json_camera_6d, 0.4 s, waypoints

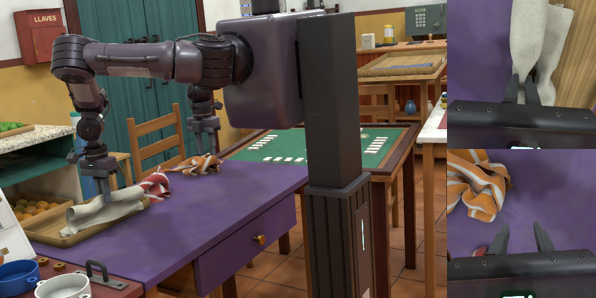R -58 7 1830, 11 96 24, 81 6 -58, 41. L -336 141 1497, 15 97 21, -80 -1 60, 10. Base. Camera 1341, -11 -96 -24
{"right": {"position": [-0.058, 0.007, 1.830], "rotation": [0.576, -0.260, 0.775, 0.810, 0.056, -0.583], "gripper": 0.041}, "left": {"position": [-0.336, 0.141, 1.497], "rotation": [-0.582, 0.257, -0.772, -0.800, -0.009, 0.600], "gripper": 0.010}, "base": [0.000, 0.000, 0.000]}

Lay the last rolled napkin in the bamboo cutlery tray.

{"right": {"position": [-0.058, 0.007, 1.831], "rotation": [0.576, -0.259, 0.775, 0.810, 0.057, -0.583], "gripper": 0.041}, "left": {"position": [-0.418, 0.148, 1.562], "rotation": [-0.583, 0.252, -0.772, -0.799, -0.007, 0.601], "gripper": 0.005}, "base": [0.000, 0.000, 0.000]}
